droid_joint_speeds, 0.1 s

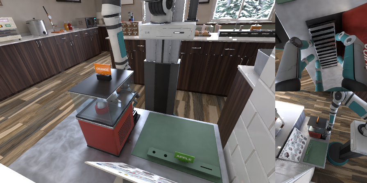R joints 23 69 118 -15 -15 59, 407 -127 49, 15 1 -99, 40 -92 5, 75, tips 0 -43 146, 64 -17 148, 36 48 147, -27 19 144, -28 -9 144. Torso joints 847. Base. Camera 976 197 576, -79 -32 -53, -35 93 -4

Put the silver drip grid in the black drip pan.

[0.00, 0.00, 0.01, 0.00, -0.01, 0.00, 0.12, 0.000, -0.074, -0.011, 0.042, -0.023, -0.006, 0.031, 0.044, -0.005, -0.063, 0.080, -0.021, -0.085, -0.029, -0.018, 0.000, 0.000, 0.000, 0.00]
